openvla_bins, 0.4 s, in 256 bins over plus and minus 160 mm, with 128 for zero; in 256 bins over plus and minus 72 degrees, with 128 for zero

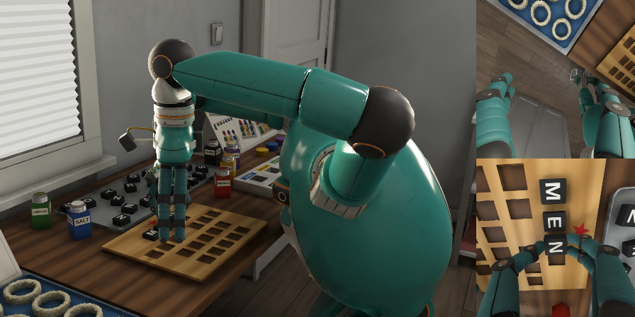R -171 138 1295, -2 95 32, -88 -18 45, 31, tips 0 -24 145, 12 24 147, -12 24 147. L -98 84 821, -2 95 33, -2 -33 95, 126, tips 0 75 145, 12 -74 147, -12 -74 147. Base. Camera 606, 2 -95 -32

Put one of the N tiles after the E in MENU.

131 136 136 128 128 128 33 128 128 128 128 128 128 128 128 128 128 128 128 128 128 128 255 128 128 128 128 128 128 128 128 128 128 128 128
